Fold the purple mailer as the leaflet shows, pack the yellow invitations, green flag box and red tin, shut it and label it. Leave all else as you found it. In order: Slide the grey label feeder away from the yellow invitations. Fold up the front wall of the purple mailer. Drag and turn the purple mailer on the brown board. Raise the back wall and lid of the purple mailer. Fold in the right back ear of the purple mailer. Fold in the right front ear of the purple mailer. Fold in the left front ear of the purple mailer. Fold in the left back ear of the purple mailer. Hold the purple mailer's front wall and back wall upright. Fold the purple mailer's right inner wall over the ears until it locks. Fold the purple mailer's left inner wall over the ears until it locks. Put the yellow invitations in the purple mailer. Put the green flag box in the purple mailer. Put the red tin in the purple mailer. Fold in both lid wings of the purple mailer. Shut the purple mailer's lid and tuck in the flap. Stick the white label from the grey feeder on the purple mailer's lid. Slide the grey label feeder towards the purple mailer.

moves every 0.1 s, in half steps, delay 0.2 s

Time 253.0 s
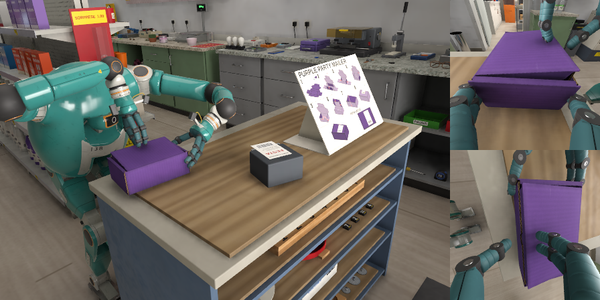C523 R424595502523597487559476423039t500470646i512526646m488527646e359548456 L453609504429547448441500580126t500574645i512424645m488425646e483588608

R500500500i500501500 L500500500
Rm500497501
Rm500495500
Rm500495500
Rm500496500
Rm500496500 Lt500468506i500525507m500533507
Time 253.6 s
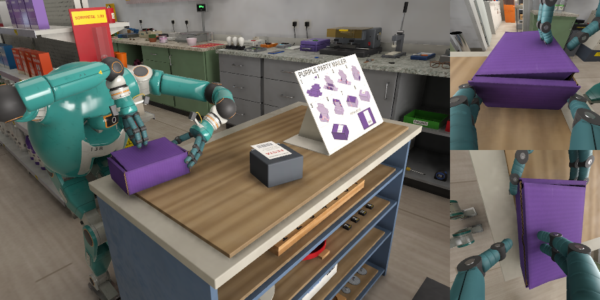C523 R424595502523597487559476423041t500471646i512528647m488530647e359548456 L453609504429547448441500580126t500574645i512424645m488425646e483587608

R500510502504500504500
R500522502510500508500m500496500
R500522502510500508500
hold
Rm500495499
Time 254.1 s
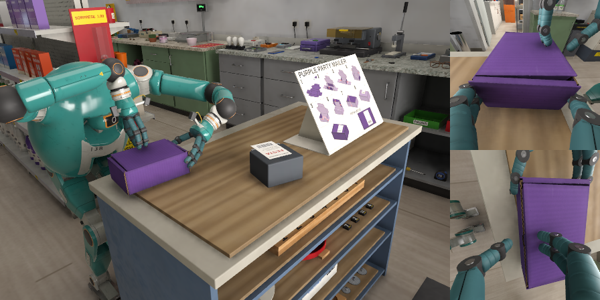C523 R424598502519598491559481422040t500471646i512528647m488530647e359550456 L453609504429547448441500580126t500574645i512425645m488425646e483587608

Rm500495499
R500504502
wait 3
R498506500
hold
R500508500
